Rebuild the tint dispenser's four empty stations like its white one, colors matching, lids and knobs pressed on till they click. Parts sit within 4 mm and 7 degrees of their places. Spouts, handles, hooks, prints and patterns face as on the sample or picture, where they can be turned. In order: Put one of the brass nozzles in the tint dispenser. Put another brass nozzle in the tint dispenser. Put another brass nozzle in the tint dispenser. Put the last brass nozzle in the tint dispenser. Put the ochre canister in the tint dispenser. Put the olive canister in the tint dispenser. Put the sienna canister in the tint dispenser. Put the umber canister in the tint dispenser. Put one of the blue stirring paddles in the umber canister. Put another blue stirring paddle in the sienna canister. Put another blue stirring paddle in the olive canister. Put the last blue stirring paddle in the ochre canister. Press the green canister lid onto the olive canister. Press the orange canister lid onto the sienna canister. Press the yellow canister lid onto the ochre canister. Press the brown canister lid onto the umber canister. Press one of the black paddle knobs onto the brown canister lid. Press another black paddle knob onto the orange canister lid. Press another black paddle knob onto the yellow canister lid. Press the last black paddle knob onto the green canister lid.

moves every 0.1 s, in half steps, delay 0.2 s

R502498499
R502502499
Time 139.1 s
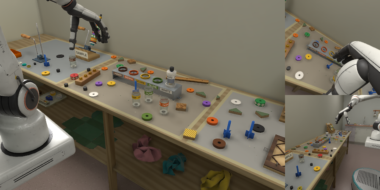C530 R432592533500600500570500572136t521485675i530648677m506649678r482650673l460647646e393512405

R500512497e500514500
R500526497e499528498
R500536497e500538500
R502544499e500540500
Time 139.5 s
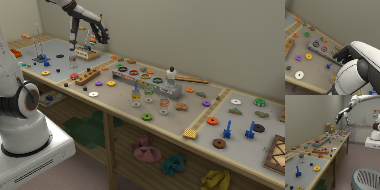C530 R432594533500600500570500572136t521485675i530648677m506649678r482650673l460647646e393513406

R502552499e501542502
R502548499e500542500
R500540497e500542500
R500536497e499542498
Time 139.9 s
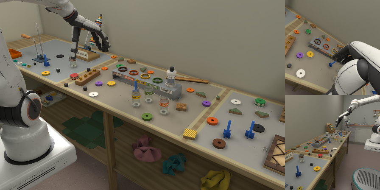C530 R432605533500600500570500572136t521485675i530648677m506649678r482650673l460647646e393522406

R500542497e500542500
R502538499e500540500
R502536499e500540500
R500538500e500540500
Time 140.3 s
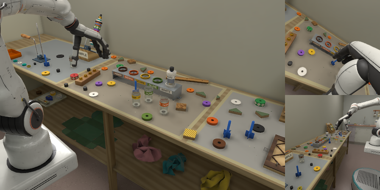C530 R432614533500600500570500572136t521485675i530648677m506649678r482650673l460647646e393531406

R500540497e500542500
R500542497e500542500
R502538499e500542500
R502538499e500542500
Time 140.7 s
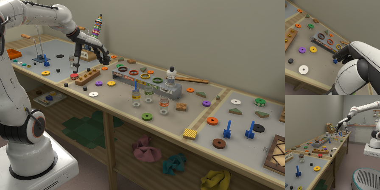C530 R432622533500600500570500572136t521485675i530648677m506649678r482650673l460647646e393540406

R500530497e500542497
R500520497e500532497
Re500516500
R500500500
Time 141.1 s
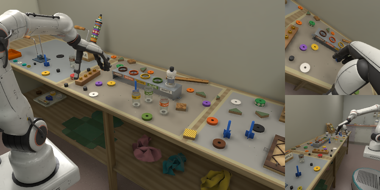C530 R432630533500600500570500572136t521485675i530648677m506649678r482650673l460647646e393549406

hold
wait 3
Rr500498500
Ri502500500m501500500r500472500l501489505
Ri503500500m502500500r501427480l505450508
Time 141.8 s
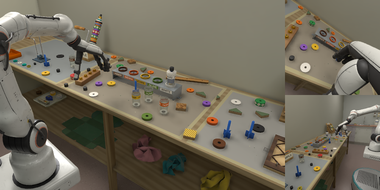C530 R432631533500600500570500572136t521485675i530648677m506649678r482650673l460647646e393551406

Ri503500500m503500500r503413438l510414480
Rr503442426l509423439
Rr502480450l506461437
Rl501494462
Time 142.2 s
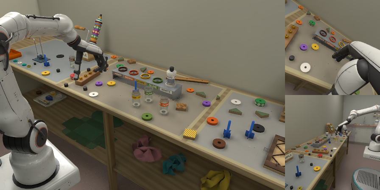C530 R432631533500600500570500572136t521484675i533648677m508649678r484563632l467573642e393551406

Rr501500497
R500498500500502500500t500502501i500494501m500497500r500501494l500502494
R498494507500514500500t500508501i500489501m500492500r500501494
R491492518500528500500t500513502i500486501m500488500
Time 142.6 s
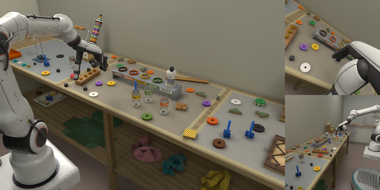C530 R432631533500600500570500572136t521484675i533648677m509649678r486556599l470554589e393551406

R479498541500534500500t500514501i501489500m500488500
R471510562500536500500i501489500m500488500
R462522580500534500500i500489500m500488500
R455532591500532500500t500502498i500489500m500488500
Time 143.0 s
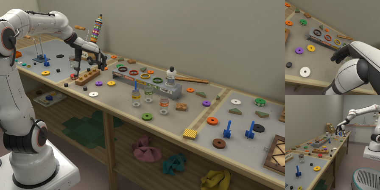C530 R429630540500600501583499555113t521499679i534632678m509636678r486557594l469556585e395551412

R452536593500526500500t500508500i500489500m500488500
R454538592500524500500t500511500i500489500m500488500
R457538589500522500500t500512500i500489500m500488500
R458538588501522502500t500510500i500488500m500488500
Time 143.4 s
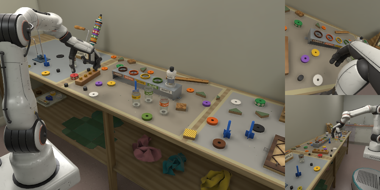C530 R421636557500600500593500537096t522503677i534619678m509622678r486557594l469556585e395553438

R459538585503522500500t500510500i500488500m500488500
R461540581503524500500t500511500i500487500m500488500
R463540572503526500500t500510500i500487500m500488500
R471536562503530500500t500511500i500494500m500488500
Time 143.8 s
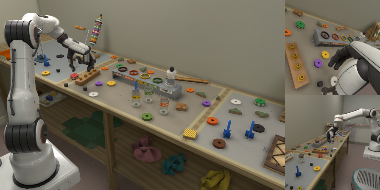C530 R410645579500600500599500517064t522519677i534602678m509605678r486557594l469556585e390564464

R476534550501528502500t500511500i500494500m500495500
R484534534501522502500t500512500m500495500
R491522518503514500500t500512500
R497506505503506500500t500507498i499495498m500494498r500501498l501500499
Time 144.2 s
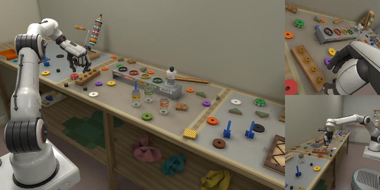C530 R404654593500600500600500495039t522532677i534592678m509593678r486557594l469556585e385582485

R500498497501502502500t500501500i500500499m500499500r500501500l501500500
Rt500502500i500499500m500499500
Rt500511498i500497500m500497499r500500498l500500498
Rt500501500i500501500m500501500r500499500l500499500
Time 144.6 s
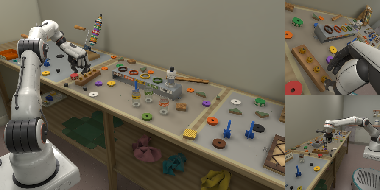C530 R403656594500600501599500490028t522540676i533589677m509589677r486557593l470556584e384588489

Rt500499500i500502500l500500501
R500494497r500500501
hold
hold
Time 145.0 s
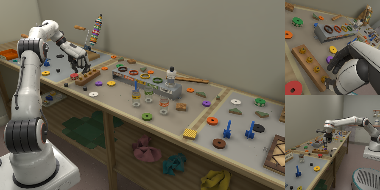C530 R403656594500600501600500490025t522543676i533590678m509590677r486556594l470555585e385588489

hold
R499516496
R499536496
R499544496
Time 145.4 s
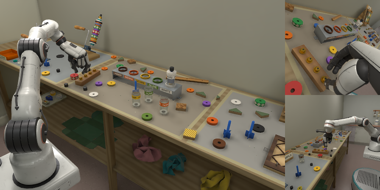C530 R403656594500600501600500490026t522543676i534590678m509590678r486557594l470556585e385588489

R499536496
R499526496
R500516497
R500506497
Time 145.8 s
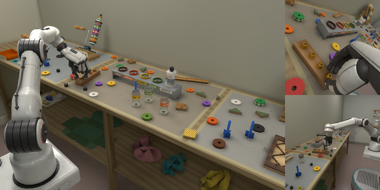C530 R403665594500600501600500490026t522543676i534590678m509590678r486557594l470556585e384588490

R500504497
Ri500501501
Rt500500501m501501501
R500502497
R502498496i501502500m500501500
R503494495i501502500
R503494495t499499500
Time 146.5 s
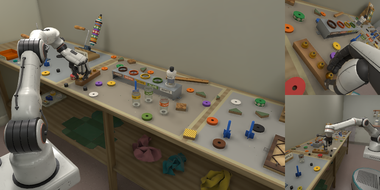C530 R403666594500600501600500490026t522543677i533590678m509590678r486557594l470556585e384588490

hold
Ri500499500
hold
Rt500505500i500497500m500498500
Rt500507500i500495500m500495500
R499496498i500495500
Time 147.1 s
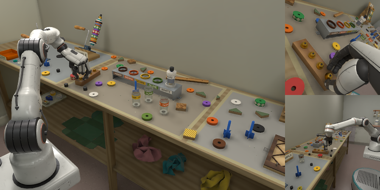C530 R403665593500600501600500490028t521542677i534591678m509591678r486557594l470556585e385588489

Rt500506500i499494500m500495500
Rt500506499i499494500m500495500
R500498497t500501499i500494500m500495500
Ri500494500m500495500
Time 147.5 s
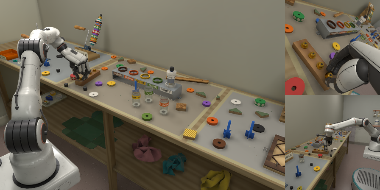C530 R403665594500600501600500490016t521548677i534585678m509586678r486557594l470556585e384588490

Ri500500499m500499500
Rt501507499i499498499m500499499l501500499
Rt502513497i499497498m500498498r500500496l501500496
Rt501514496i499495498m500497498
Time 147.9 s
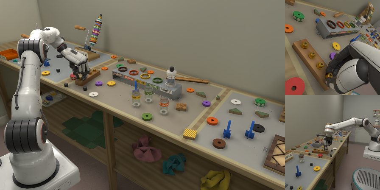C530 R403665594500600501600500490012t521548677i534580679m509581678r486557594l470556585e384588490

R500498497i499494498m500496498r500500496l501501496
Rt501511497r500500496l501501496
Rr500500496
Rr500501496l500501497
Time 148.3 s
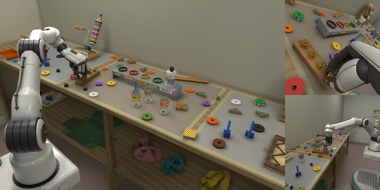C530 R403665594500600501600500490009t521551676i534581678m509582677r486557590l470556581e384588490

Rr500501496l500501497
hold
Rr500501496l500501497
hold
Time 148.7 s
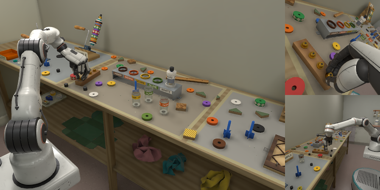C530 R403665594500600501600500490009t521551676i534580678m509582677r486557585l470558577e384588490

Rr499501497l500501497
Rr499502498
R500494497
R500478497
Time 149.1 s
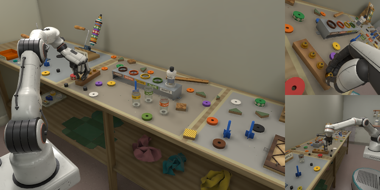C530 R403665594500600501600500490009t521551676i534580678m509582677r486558581l469559574e384588490

R500458497r500502499
R500436497
R500428497t501512497m500495498
R500438497i499494498
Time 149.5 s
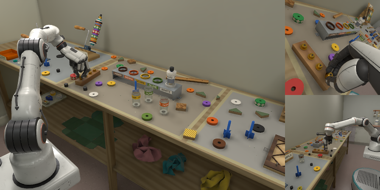C530 R403661594500600501600500490009t521551676i534581678m509582677r486560580l469559572e385587489

R500458497
R500478497
hold
hold
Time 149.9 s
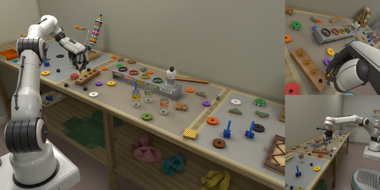C530 R403649593500600501600500490009t521552677i534581678m509582677r486561579l469559572e385586488

hold
hold
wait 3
B501503500
R499498496 B506512500
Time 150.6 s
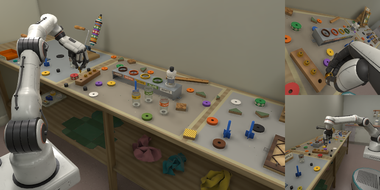C530 R403648593500600501600500490009t521552677i534581678m509582678r486561579l469559572e385587489

R499500498 B512525500
B518537501
R500500500 B522547501
Rt502510497 B524553501
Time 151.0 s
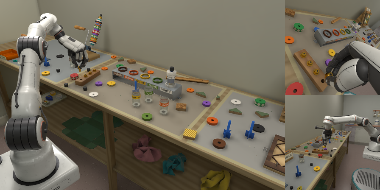C530 R401648598500600501600500490009t521552677i534581678m509582678r486561579l469559572e383587494

Rt502508497i498495498m499496498 B524554501
B523550501
Ri499495499 B522545501
Rm500497499 B518537500
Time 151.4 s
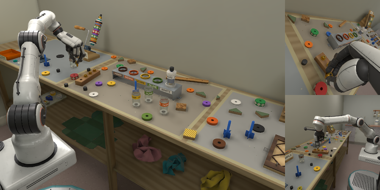C530 R393648619500600501600500491009t521551677i534581678m509582678r486561579l469559572e373587516

B512526500
B505512500
Rt501509498i498494498m500496499
Rm500496498
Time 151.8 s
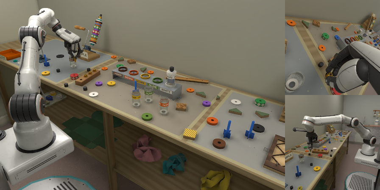C530 R385648639500600500600500491009t522551676i534581679m508582677r486561579l469559572e367586533

Rt501510497
Rm500496498
hold
hold
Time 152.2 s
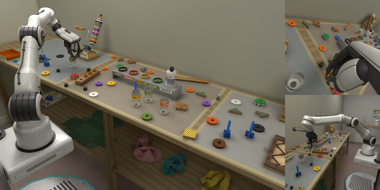C530 R385648639500600501600500491009t522551677i534581679m508582677r486561579l469559572e367586534

R523486487500488500500i498493497
R548474477500478500500
R576470464501478502500t501511497m500495498
R590480455500482500500t501512497
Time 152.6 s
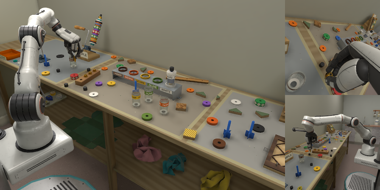C530 R385648639500600501600500492009t522552676i534581679m509582677r486561579l469559572e367584532

R602484451502484499500i499493498
R600486452502486499500
R600490452500488500500
R600492452500490500500
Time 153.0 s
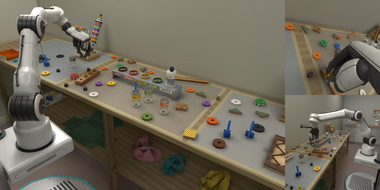C530 R405643630500600501600500509008t521552677i534581678m509582677r486561579l469559572e376570518

R600492452502490499500
R600492452500488497500
R603494453500488497500
R603494453502486499500
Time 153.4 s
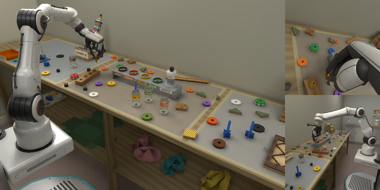C530 R427642620499600501598501518008t521552677i534581678m509582677r486561579l469559572e383562507

R600494452502484499500
R599492454502486499500
R602494454502488499500
R603494453500488497500
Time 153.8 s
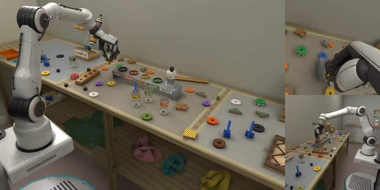C530 R447642611499600501596500528008t521552677i534581678m509582677r486561579l469559572e389558498

R600496452500490497500
R600498452502490499500
R600502452502488499500
R600506452500486497500
